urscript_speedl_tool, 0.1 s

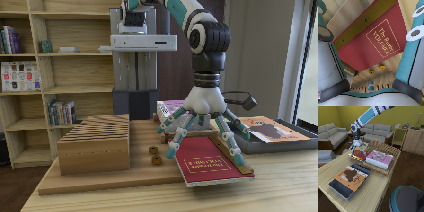R 107 229 475, -2 100 0, -99 -2 -14, 158, tips 0 -117 127, 113 -37 129, 70 96 129, -69 96 129, -113 -37 129. Base. Camera 303, 0 26 96, 100 1 0

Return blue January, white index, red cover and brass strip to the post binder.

speedl(in_tool([0.000, -0.002, 0.087, 0.03, 0.02, 0.00]), a=5)
rq_move(0)
set_thumb([0.000, 0.000, 0.000])
set_index([0.000, 0.000, 0.000])
set_middle([0.000, 0.000, 0.000])
set_ring([0.000, 0.000, 0.000])
set_little([0.000, 0.000, 0.000])
set_base([0.000, 0.000, 0.00])
